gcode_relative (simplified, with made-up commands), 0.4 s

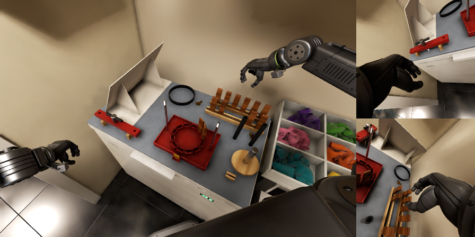R 518 -424 313, 4 -3 -100, 92 39 3, 28, tips 13 19 104, 20 59 106, 6 60 105, -9 34 55, -18 32 50. L 452 260 193, 0 0 -100, -98 18 0, 14, tips 12 -26 104, 20 -53 105, 6 -53 106, -9 -33 56, -18 -33 50. Base. Head -17 52. Camera 125 -22 722, 58 -17 -79, -29 -96 0

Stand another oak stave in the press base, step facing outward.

T1 G91 G1 X-15.4 Y-83.5 Z7.6 A-3.8 B5.9 C-20.9 S27.6
T2 G91 G1 X0.0 Y0.0 Z0.0 A0.0 B0.0 C0.0 S14.8
